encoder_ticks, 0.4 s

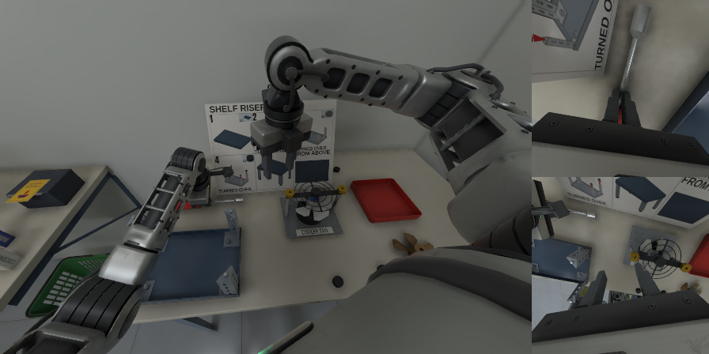R joints 87 53 -76 121 -86 101 63, 369 -192 221, 0 0 -100, 9 -100 0, 50. L joints 42 -8 -39 68 14 -96 111, 513 -14 21, 18 -2 -98, -94 30 -18, 7. Torso joints 485. Base. Head -26 46. Camera 112 -35 500, 63 -30 -72, -44 -90 0
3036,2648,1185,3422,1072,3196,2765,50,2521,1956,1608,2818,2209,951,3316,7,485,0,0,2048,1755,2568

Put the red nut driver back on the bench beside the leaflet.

3036,2648,1186,3423,1073,3196,2766,50,2522,1953,1608,2809,2207,952,3320,24,485,0,0,2048,1753,2567
